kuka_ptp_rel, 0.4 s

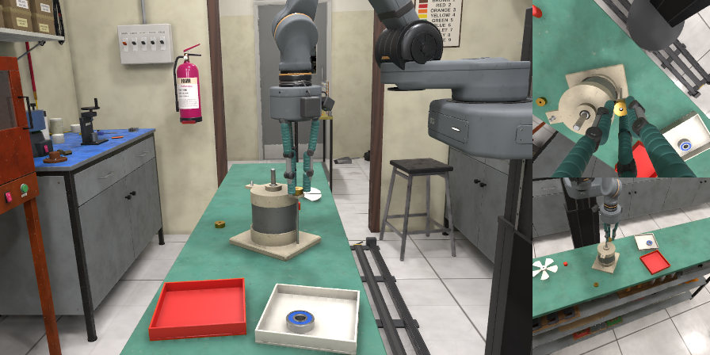R joints 13 -32 24 140 -5 19 -70, 444 44 1001, 0 0 -100, -100 9 0, 23. Torso joints 885. Base. Camera 458 897 1232, 5 -97 -24, -100 -5 -3

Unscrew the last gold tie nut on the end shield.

PTP_REL {A1 5.40, A2 -8.15, A3 0.74, A4 -1.98, A5 -0.30, A6 1.40, A7 -44.94}
GRIP(13.9)
